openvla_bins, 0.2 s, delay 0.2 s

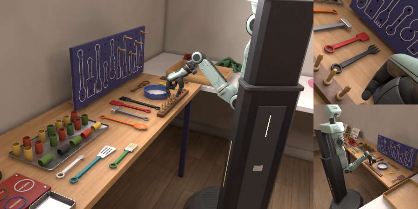R 100 -63 1762, -5 91 42, -98 -12 13, 12, tips 19 34 148, 21 78 150, 7 53 89, -13 48 80. Base. Camera 744, 5 -91 -42

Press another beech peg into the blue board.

128 132 130 128 128 128 24 128 129 128 129 126 128 128 128 128 128 128 128 128 128 128
